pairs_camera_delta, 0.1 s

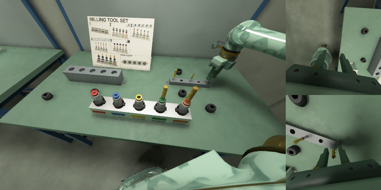R 381 -101 528, 0 63 78, 90 -34 28, 31. L -473 38 190, 0 62 78, 30 -75 59, 43. Base. Camera 420, 0 -63 -78

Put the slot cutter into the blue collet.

R: position x=+0 y=-1 z=+0 rotation rx=+0.4 ry=+0.0 rz=+0.0 grip=-31 | L: position x=+0 y=+0 z=+0 | base forward=+0 left=+0 turn_left=+0.0
